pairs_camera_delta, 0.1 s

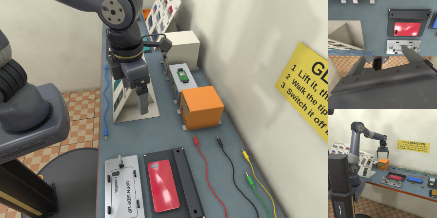R -78 -36 497, 0 68 74, 48 65 -59, 107. Base. Camera 602, 0 -68 -74

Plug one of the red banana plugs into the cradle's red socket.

position x=+14 y=+8 z=+12 rotation rx=+0.0 ry=-4.1 rz=-4.4 grip=-40
